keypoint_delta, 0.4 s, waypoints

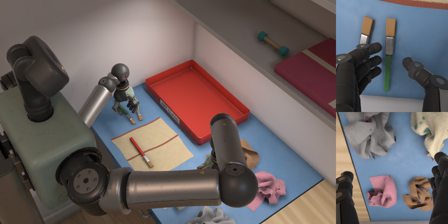R 174 1172 760, 0 100 0, -59 0 81, 126, tips 0 -75 145, 23 74 147, 0 74 147, -23 74 147. L -189 1298 1242, 3 100 2, -83 3 -56, 34, tips 0 27 145, 23 -25 147, 0 -25 147, -23 -25 147. Base. Camera 1349, 0 73 69, 100 -1 0

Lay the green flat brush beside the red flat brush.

R500500500 L489510536487499492495504497t500499500i500500500m500500500r500500500 B500500500
